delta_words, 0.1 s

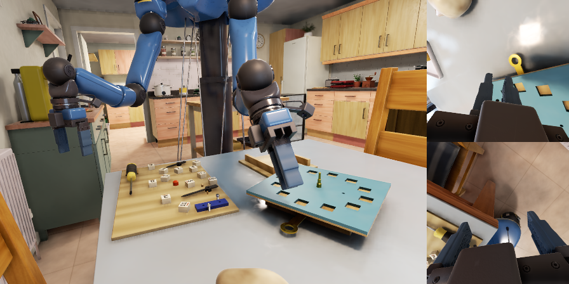R -420 164 651, 0 100 0, -91 0 42, 94. L 130 171 378, 19 83 -53, -1 54 84, 19. Base. Camera 267, -1 24 97, 100 5 0

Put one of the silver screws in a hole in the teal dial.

R right 0 L left 42 down 3 away 25 tipaway 7 cw 6 tipleft 2 B500500500
